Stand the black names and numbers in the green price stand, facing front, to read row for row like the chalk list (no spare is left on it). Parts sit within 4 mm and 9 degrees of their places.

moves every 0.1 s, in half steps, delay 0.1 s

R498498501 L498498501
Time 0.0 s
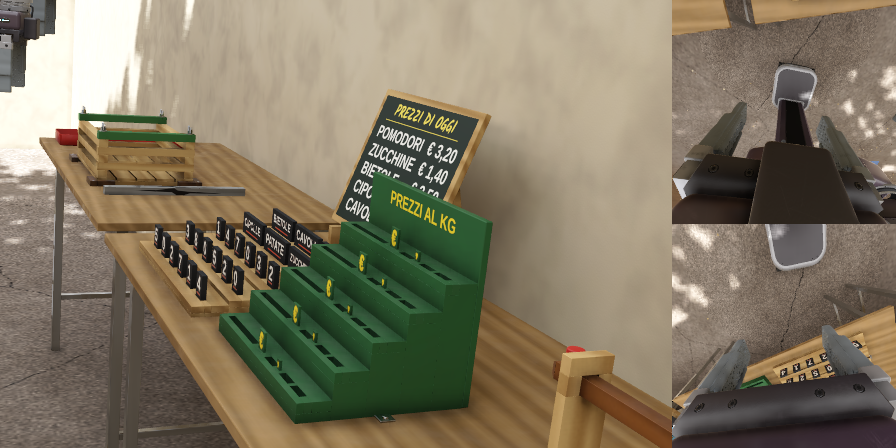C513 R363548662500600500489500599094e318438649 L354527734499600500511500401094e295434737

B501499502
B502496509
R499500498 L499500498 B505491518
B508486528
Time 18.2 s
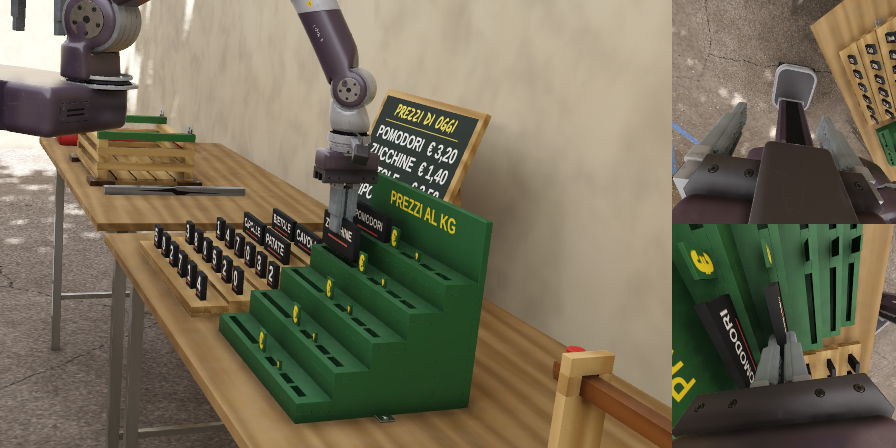C513 R511591626500600500408500462009e470477636 L349527743500600499593500463094e319434693

hold
R498498501
R498502501
R498506501
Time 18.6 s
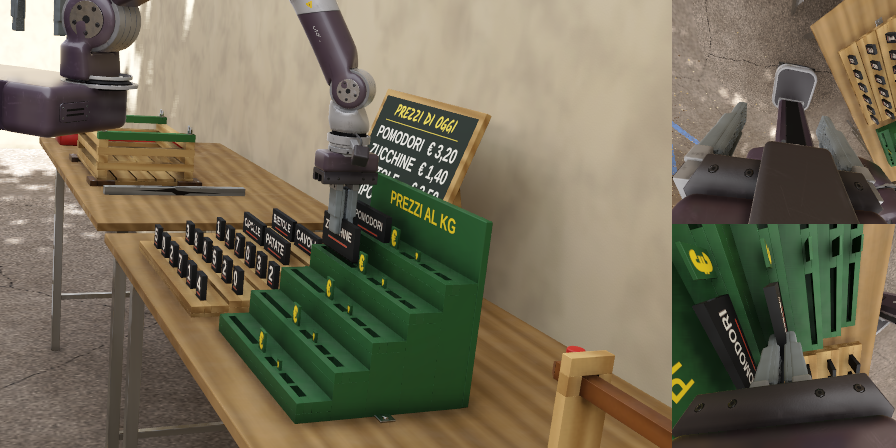C513 R511591626500600500408500462009e470477636 L349527743500600499593500463094e319434693

R498510501
R498510501
R498508501
R498508501
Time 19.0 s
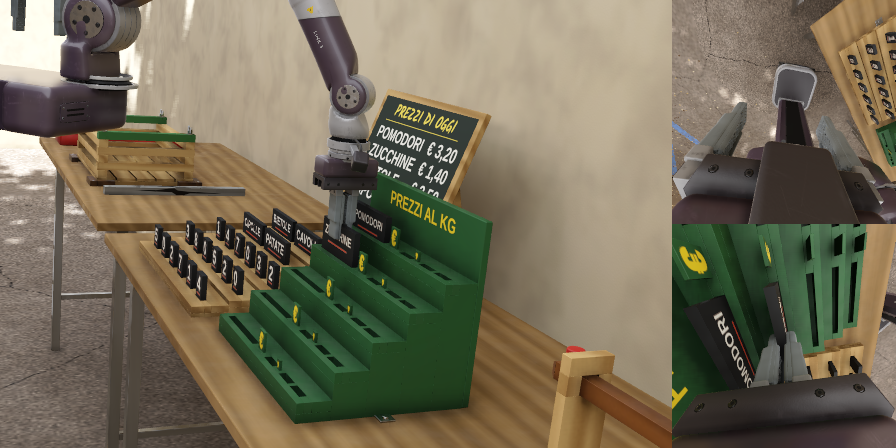C513 R511594626500600500408500462009e470479636 L349527743500600499593500463094e319434693

R498508501
R498510501
R498510501
hold
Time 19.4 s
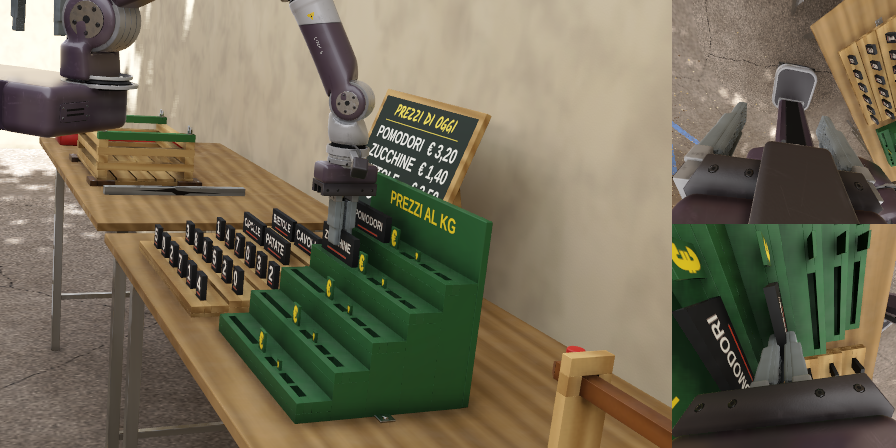C513 R511596627500600500408500462009e471480636 L349527743500600499593500463094e319434693

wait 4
R496500502
hold
hold
R498500501500500500519
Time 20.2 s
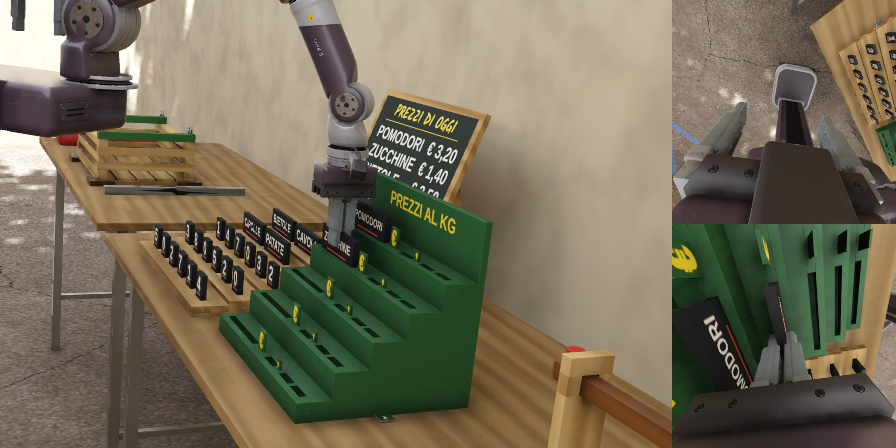C513 R511597627500600500408500462009e471481636 L349527743500600499593500463094e319434693

hold
hold
hold
hold
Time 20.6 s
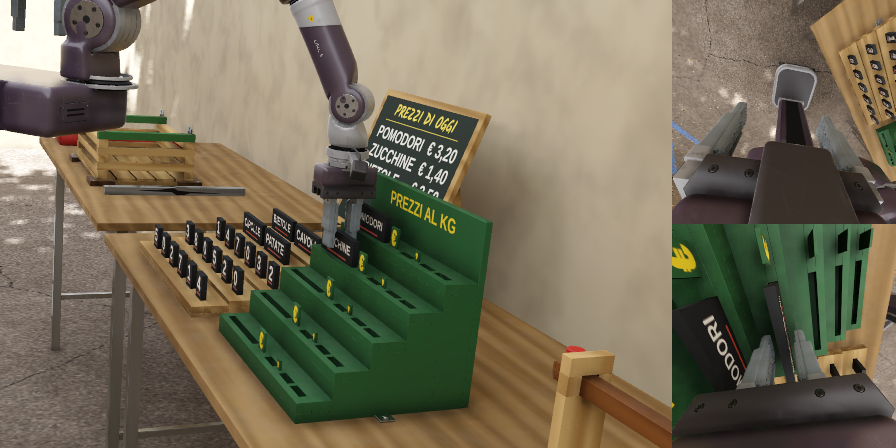C513 R511597627500600500408500462028e472481636 L349527743500600499593500463094e319434693

R497496499
R497492499
R498476501
R496458502
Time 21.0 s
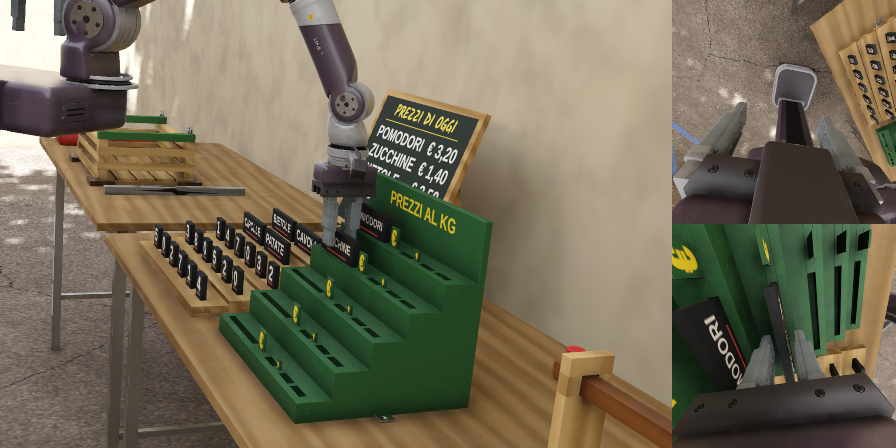C513 R511596627500600500408500462028e471481636 L349527743500600499593500463094e319434693

R489454520
R479462545
R470478570
R462492590
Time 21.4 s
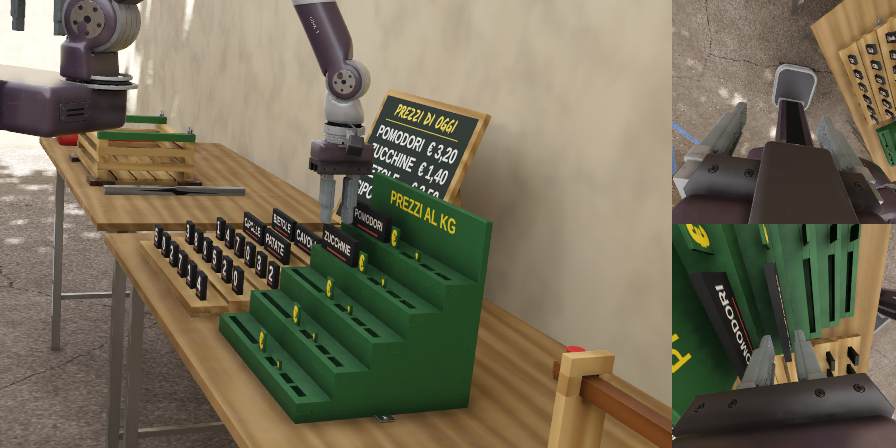C513 R508587633501600500408501462028e468473639 L349527743500600499593500463094e319434693

R459500600
R461504603
R464506604
R464506604
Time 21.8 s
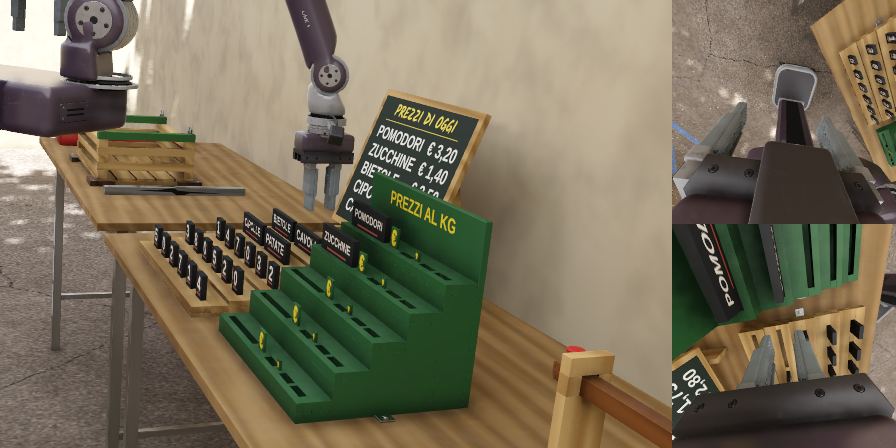C513 R500588655501600500408500462028e465469652 L349527743500600499593500463094e319434693

R468506604
R469506606
R474506606
R476506607
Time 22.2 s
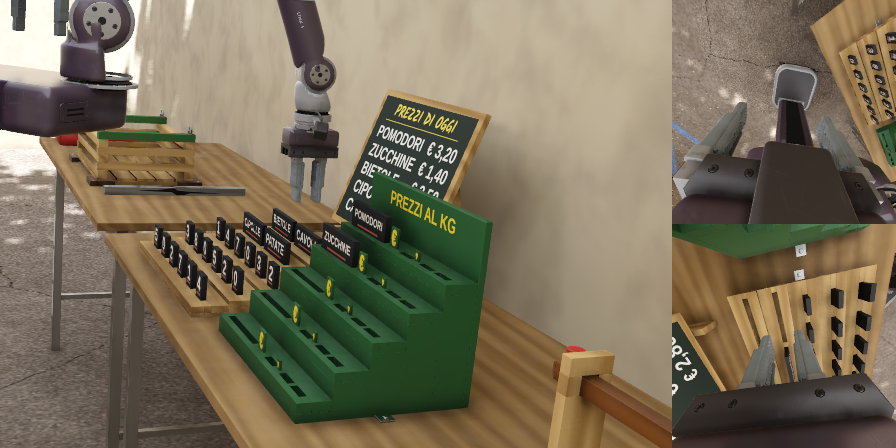C513 R494589677500600499408500462028e463469667 L349527743500600499593500463094e319434693

R476506607
R478506607
R481506608
R481504609
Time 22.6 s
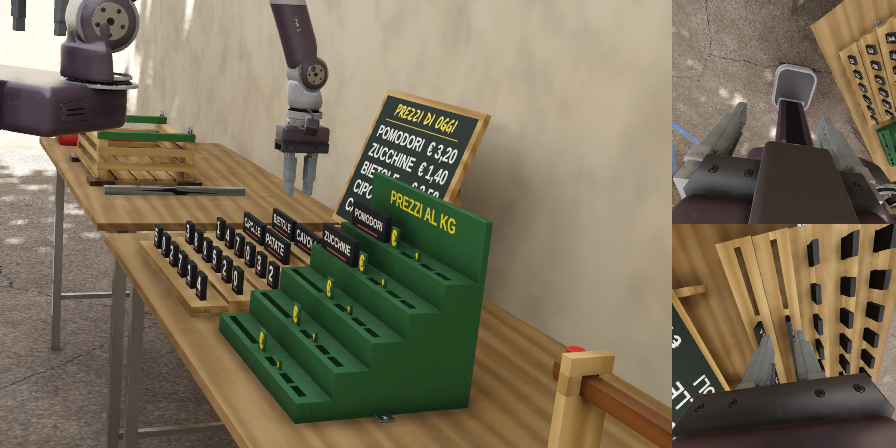C513 R490591700500600499408500462028e460471682 L349527743500600499593500463094e319434693

R481504609
R483506609
R483508609503500501500
R482510607
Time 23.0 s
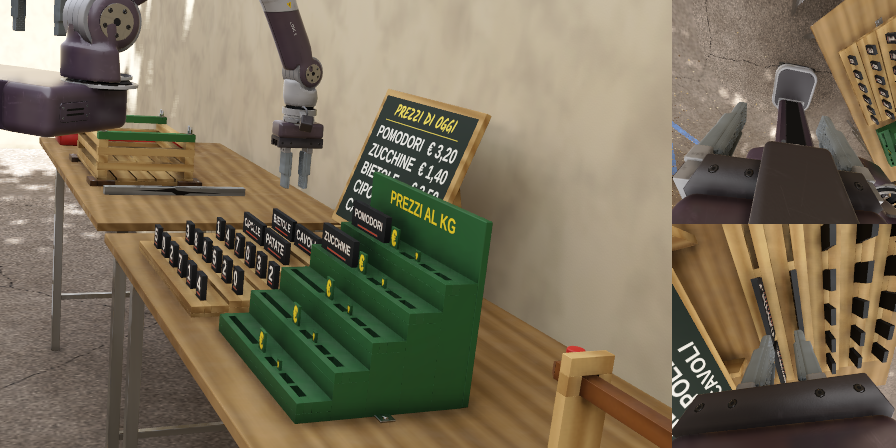C513 R487593724500600499408500462028e456477695 L349527743500600499593500463094e319434693

R483518604
R485530603
R487548594
R488566580
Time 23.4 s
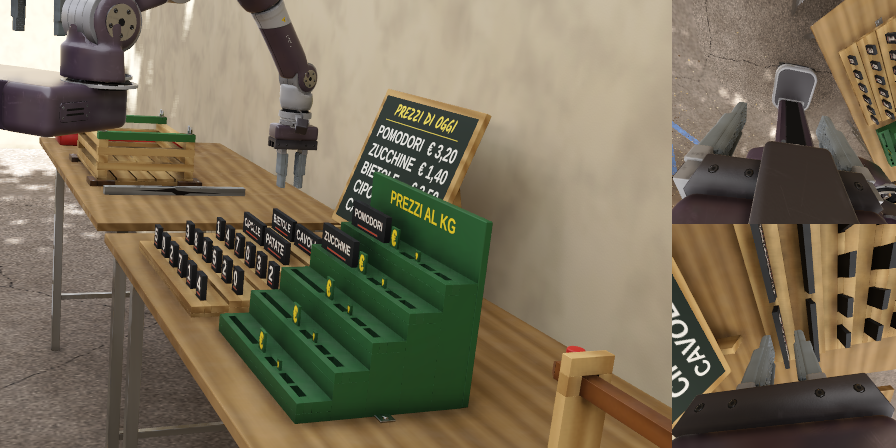C513 R484598746500600499408500462028e452488708 L349527743500600499593500463094e318434692

R492580554
R497586528
R498570510
R498544501
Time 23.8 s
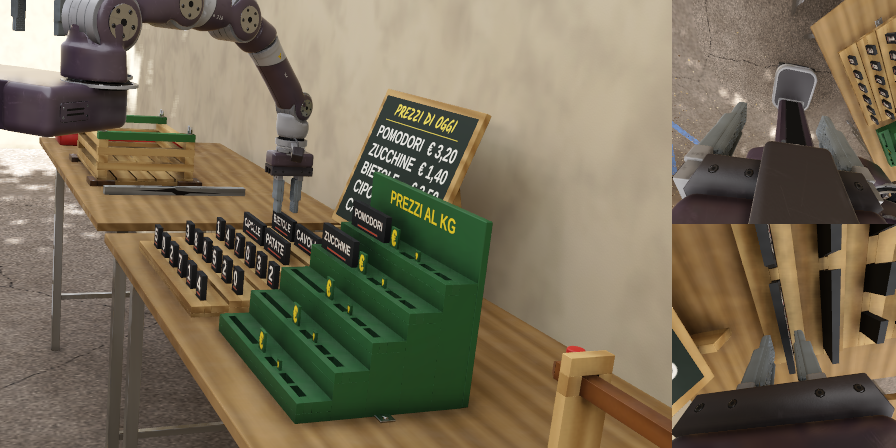C513 R483615756500600499408499462028e451509715 L349527743500600499593500463094e318434692

R500522500
hold
hold
hold
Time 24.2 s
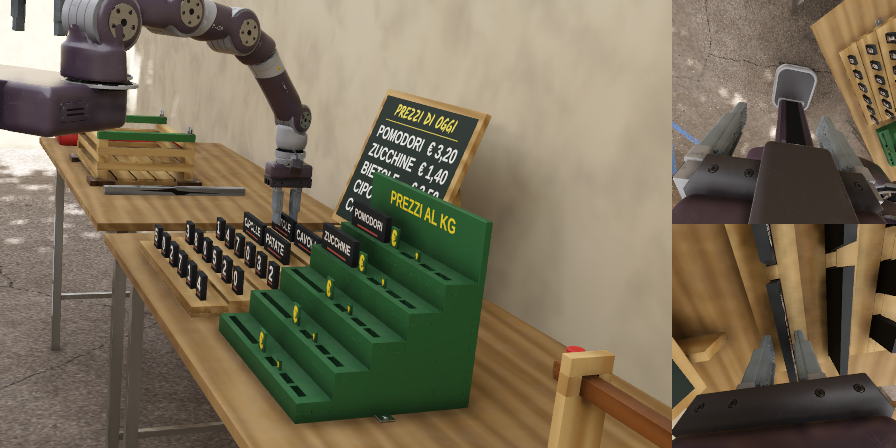C513 R483620756500600500408500462028e451515715 L349527743500600499593500463094e318434692

hold
hold
R498498496
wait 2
R497498497
R494498496500500500472
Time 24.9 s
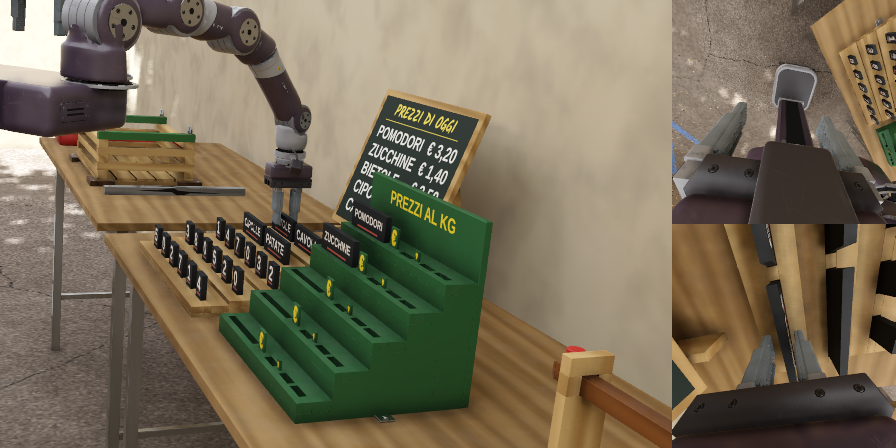C513 R483620756500600500408500462028e452515715 L349527743500600499593500463094e318434692

hold
hold
R499496498
hold
R499494498
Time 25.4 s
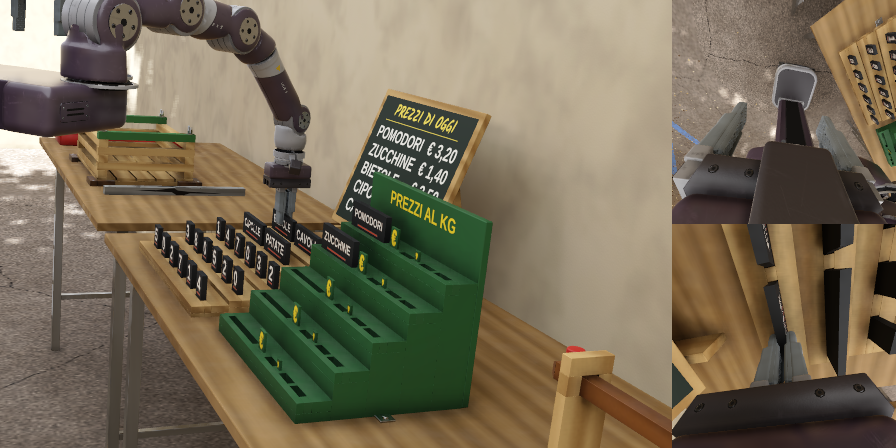C513 R482620756500600500408500462009e451514715 L349527743500600499593500463094e318434692

R497488499
R497464497
R498436496
R498410490
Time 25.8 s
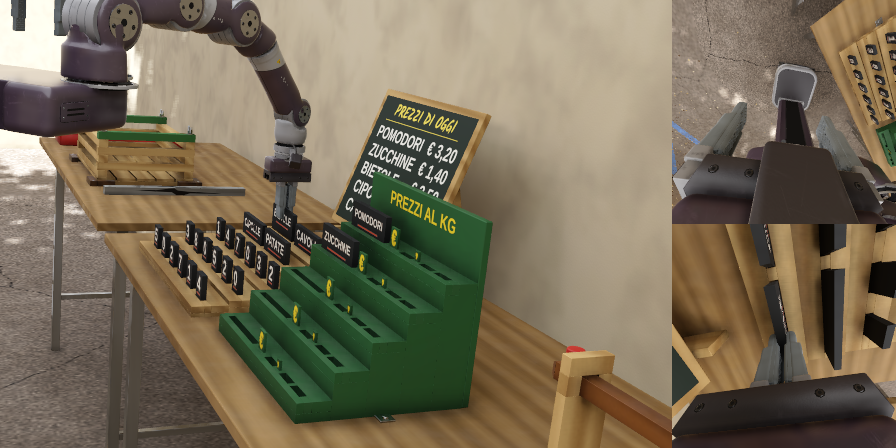C513 R482615756500600500408501462009e451511715 L349527743500600499593500463094e318434692

R497396479
R498394461
R499402444
R500422423
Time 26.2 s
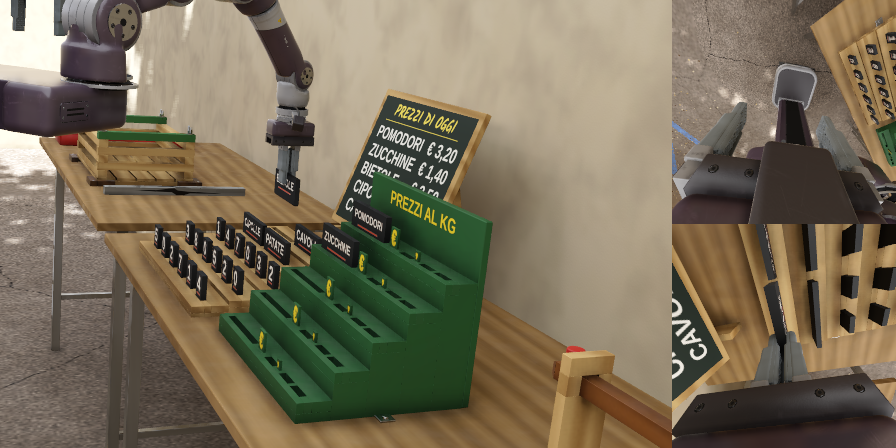C513 R483593750501600501408501462009e450490711 L349527743500600499593500463094e319434692

R504444406
R504466393
R503486386
R503500386e519464450 Le499500498
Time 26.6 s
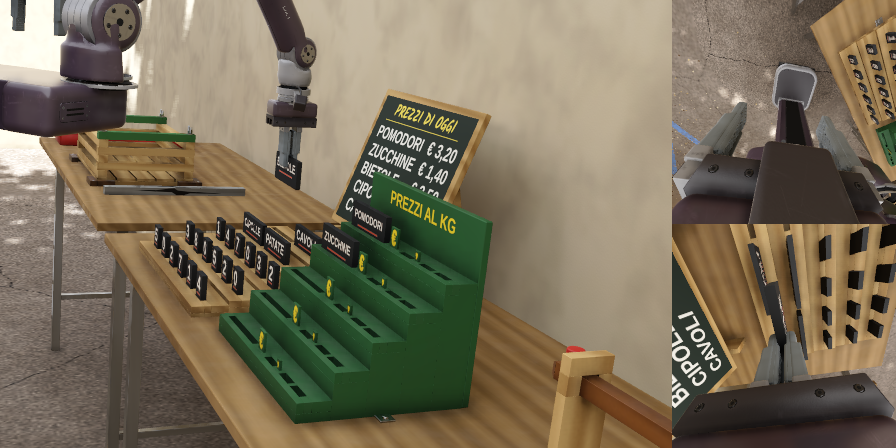C513 R483583730500600501408501462009e450473699 L349527743500600499593500463094e319434693

R503506386
R503510386
R505510386
R505510386
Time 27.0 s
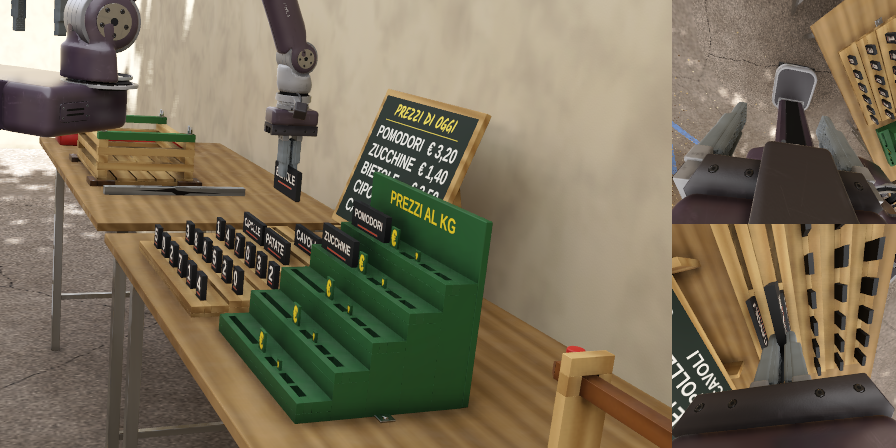C513 R484585706500600501408500462009e454467687 L349527743500600499593500463094e319434693

R505510386
R507510385
R510510386
R512508387497500499500
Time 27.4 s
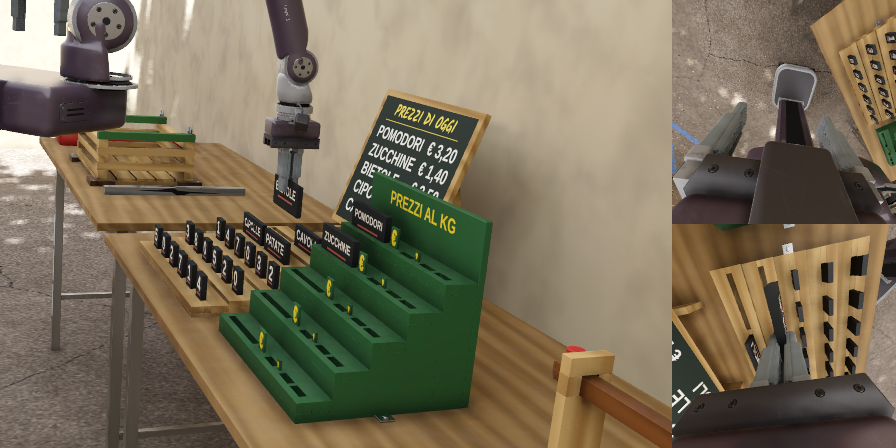C513 R486587682500600501408500462009e458465673 L349527743500600499593500463094e319434693

R512508387
R515510388
R520510388
R524508388
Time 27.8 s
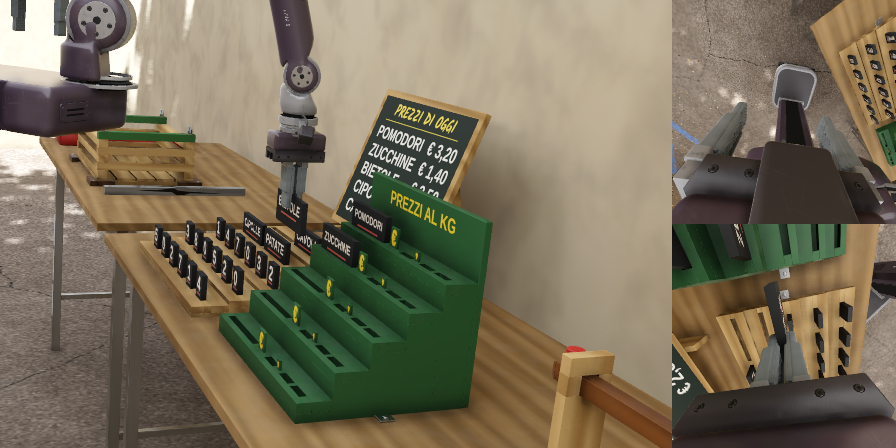C513 R489589658500600501408500462009e462466658 L349527743500600499593500463094e319434693

R526508387
R527512391
R527516395
R526522407
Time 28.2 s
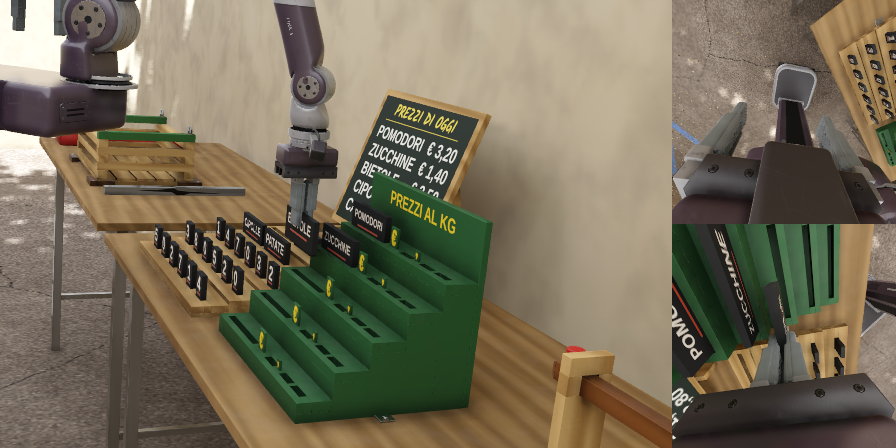C513 R495592634499600501408500462009e465470642 L349527743500600499593500463094e319434693

R522530427
R511534457
R502530486
R497516499
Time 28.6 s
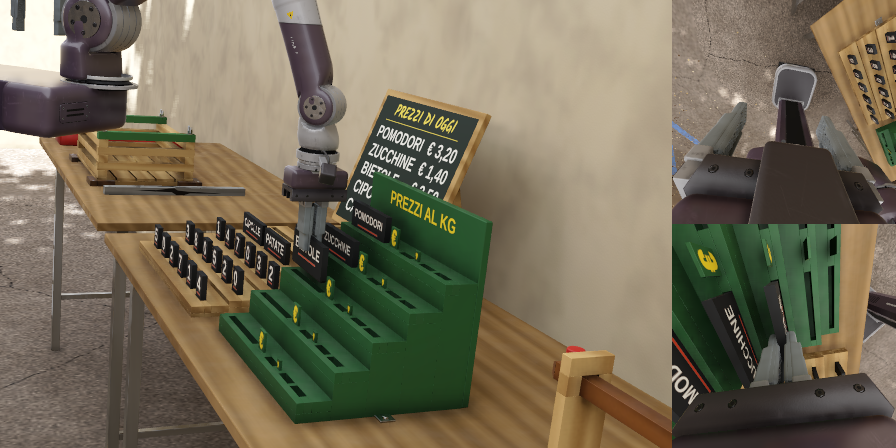C513 R499599621499600501408500462009e468478631 L349527743500600499593500463094e319434693

hold
R498500501
hold
hold
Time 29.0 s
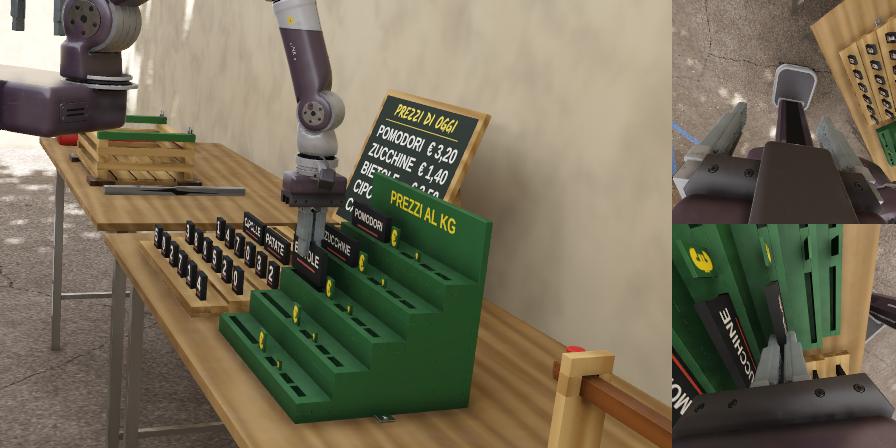C513 R499601622500600500408500462009e468480631 L349527743500600499593500463094e319434693

R500502500
R498506501
R498508501
R498508501
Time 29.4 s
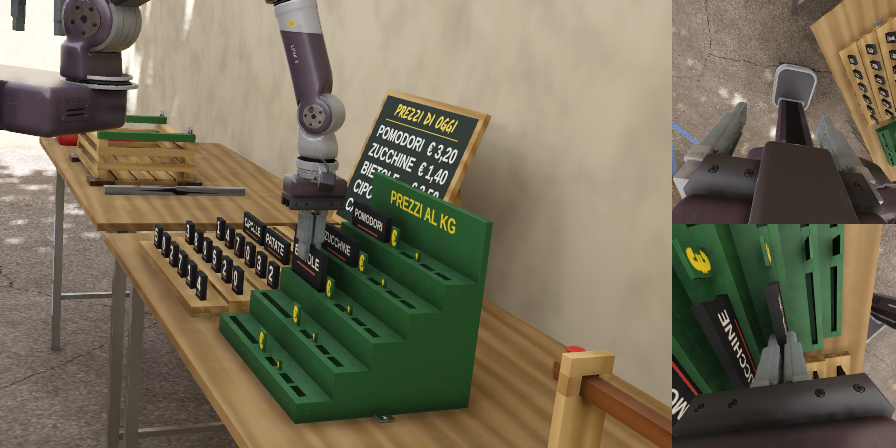C513 R499602622500600500408500462009e469481631 L349527743500600499593500463094e319434693

R498510501
R498510501
R498510501
R498508501
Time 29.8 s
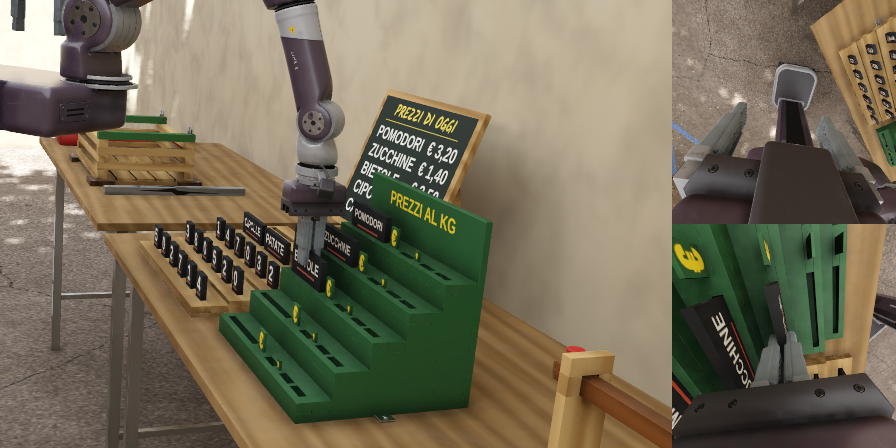C513 R499604622500600501408500462009e470483631 L349527743500600499593500463094e319434693

R498506501
hold
R498500501
hold
hold
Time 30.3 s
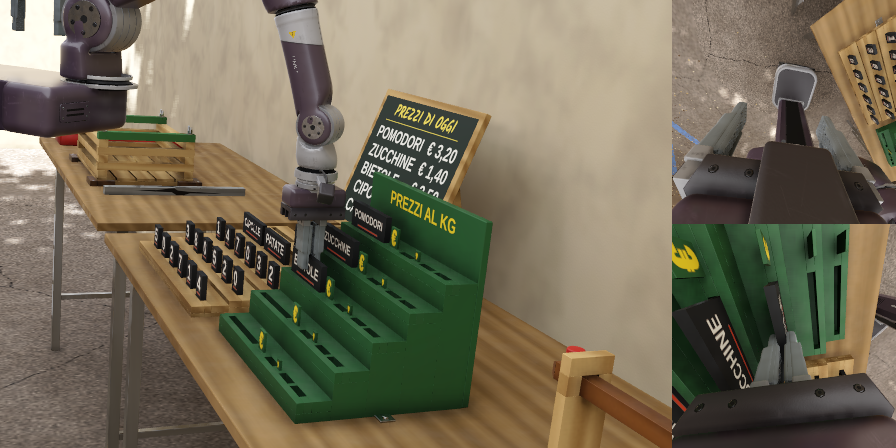C513 R499606622500600501408500462009e470484631 L349527743500600499593500463094e319434693

hold
R499498498499500498519
hold
R498500501
hold
